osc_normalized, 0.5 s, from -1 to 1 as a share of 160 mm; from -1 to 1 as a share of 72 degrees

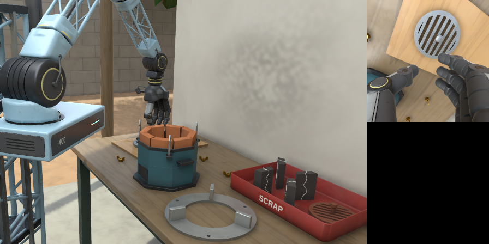R 245 630 141, 2 6 -100, 27 96 6, 36, tips 0 -31 176, 30 28 178, 0 28 178, -30 29 178. Base. Camera 679 -915 576, -19 95 -26, 98 21 5

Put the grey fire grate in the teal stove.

[-0.203, 0.279, -0.218, 0.012, -0.003, -0.032, 0.52, 0.000, 0.000, 0.000, 0.000, 0.000, 0.000, 0.000, 0.000, 0.000, 0.000, 0.000, 0.000, 0.000, 0.000, 0.000]
